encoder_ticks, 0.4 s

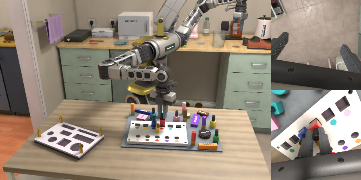R joints 110 89 -105 105 -89 94 -80, 356 -460 84, 0 0 -100, 99 11 0, 13. L joints -11 131 25 84 130 -102 12, 381 398 326, 0 0 -100, 0 100 0, 110. Torso joints 393. Base. Camera 964 -1427 738, -57 71 -42, 79 61 -2
3301,3061,848,3244,1039,3122,1133,13,1928,3539,2335,3008,3526,886,2186,110,393,0,0,2048

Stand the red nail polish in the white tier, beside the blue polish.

3289,3063,842,3246,1034,3104,1134,9,1928,3539,2334,3008,3526,886,2186,110,393,0,0,2048
